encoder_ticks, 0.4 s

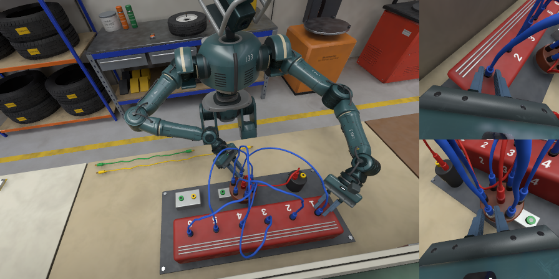R joints 75 44 -99 118 -143 42 50, 467 -45 110, 50 51 -70, 71 -71 0, 23. L joints 74 34 -80 48 -61 55 -62, 674 204 127, 35 -62 -70, -87 -49 1, 23. Torso joints 414. Base. Camera 870 -172 832, -65 2 -76, 13 99 -8
2899,2551,920,3392,418,2528,2615,23,2892,2433,1135,2595,1359,2670,1338,23,414,0,0,2048

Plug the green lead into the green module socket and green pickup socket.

2946,2630,915,3487,481,2565,2574,23,2921,2514,1126,2682,1344,2701,1369,23,414,0,0,2048
